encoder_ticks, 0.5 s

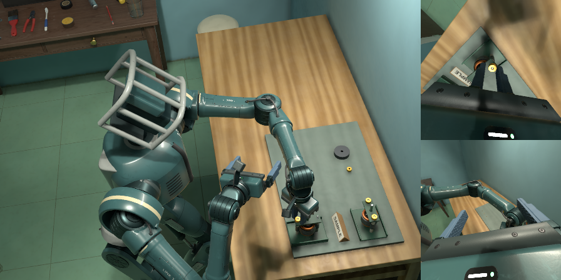R joints 60 28 -14 123 -86 78 -11, 384 -49 432, 22 94 -25, 96 -17 21, 110. L joints 87 10 -87 76 -93 92 -58, 498 1 117, -1 0 -100, -83 56 1, 24. Torso joints 358. Base. Camera 596 -992 1635, -22 63 -75, 97 23 -10
2735,2372,1886,3448,1071,2937,1927,110,3037,2167,1058,2917,987,3095,1387,24,358,0,0,2048

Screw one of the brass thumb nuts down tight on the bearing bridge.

2735,2371,1885,3447,1071,2937,1926,110,3034,2165,1062,2915,986,3098,1675,11,358,0,0,2048
